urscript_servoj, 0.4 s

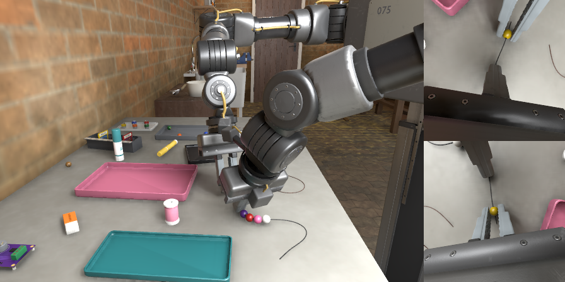R joints 89 19 -104 91 -58 2 81, 547 -62 23, 4 30 -95, 99 -14 0, 15. L joints 90 17 -115 85 -34 15 71, 559 12 17, -4 -55 -84, -100 4 2, 0. Torso joints 704. Base. Camera 808 463 331, -37 -87 -33, -92 40 -2
servoj([1.5528, 0.3248, -1.8197, 1.5919, -1.0136, 0.0325, 1.4067]) # right
rq_move(221) # right
servoj([1.5657, 0.2976, -2.0042, 1.4806, -0.5975, 0.2659, 1.2397]) # left
rq_move(255) # left
set_torso([0.704])
set_base([0.000, 0.000, 0.0000])

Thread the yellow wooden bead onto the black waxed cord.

servoj([1.5368, 0.3025, -1.8170, 1.5730, -1.0009, 0.0138, 1.4135]) # right
rq_move(232) # right
servoj([1.6132, 0.2238, -2.0386, 1.4518, -0.6850, 0.2704, 1.2825]) # left
rq_move(254) # left
